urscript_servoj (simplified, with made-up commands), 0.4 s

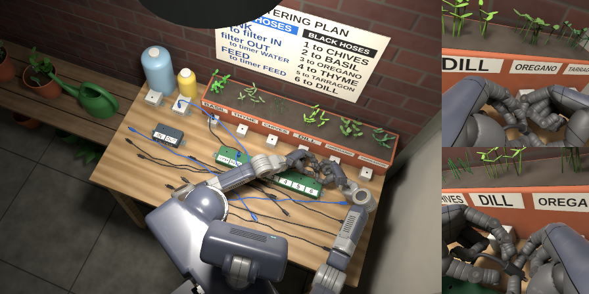R joints -14 48 -12 44 63 -65 -8, 553 160 901, -46 61 -64, 80 60 0, 1, tips 17 35 106, 18 57 108, 6 45 63, -10 43 56, -22 42 51. L joints 79 31 -88 105 34 -43 64, 545 171 927, 38 -71 -59, -88 -48 1, 20, tips 15 -30 124, 24 -65 125, 6 -64 125, -10 -40 65, -22 -39 60. Torso joints 589. Base. Camera -69 -86 2372, 25 34 -91, 79 -61 -2
right: servoj([-0.2527, 0.8422, -0.2055, 0.7745, 1.0990, -1.1410, -0.1414])
right: rq_move(251)
right: set_thumb([0.017, 0.035, 0.106])
right: set_index([0.018, 0.057, 0.108])
right: set_middle([0.006, 0.045, 0.063])
right: set_ring([-0.010, 0.043, 0.056])
right: set_little([-0.022, 0.042, 0.051])
left: servoj([1.3835, 0.5384, -1.5359, 1.8350, 0.5920, -0.7449, 1.1243])
left: rq_move(203)
left: set_thumb([0.015, -0.030, 0.124])
left: set_index([0.024, -0.065, 0.125])
left: set_middle([0.006, -0.064, 0.125])
left: set_ring([-0.010, -0.040, 0.065])
left: set_little([-0.022, -0.039, 0.060])
set_torso([0.589])
set_base([0.000, 0.000, 0.0000])

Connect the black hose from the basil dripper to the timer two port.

right: servoj([-0.2532, 0.8414, -0.2058, 0.7756, 1.0990, -1.1402, -0.1412])
right: rq_move(254)
right: set_thumb([0.018, 0.041, 0.103])
right: set_index([0.019, 0.050, 0.104])
right: set_little([-0.022, 0.041, 0.051])
left: servoj([1.3817, 0.5339, -1.5355, 1.8382, 0.5859, -0.7469, 1.1275])
left: rq_move(198)
left: set_thumb([0.015, -0.028, 0.125])
left: set_index([0.024, -0.064, 0.125])
left: set_middle([0.006, -0.065, 0.125])
left: set_ring([-0.010, -0.040, 0.066])
left: set_little([-0.021, -0.039, 0.059])
set_base([0.000, 0.000, 0.0001])
